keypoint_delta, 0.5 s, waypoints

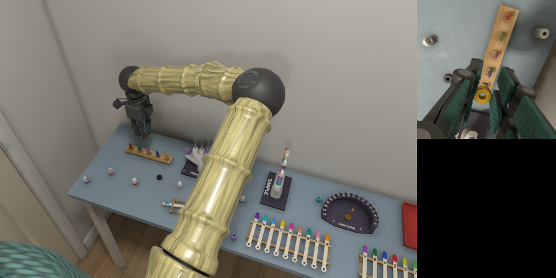R -238 874 844, 0 100 1, 34 -1 94, 20. Base. Camera 1824, 0 74 68, 100 0 0

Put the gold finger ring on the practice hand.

R687432451503501503499501492 B500500500
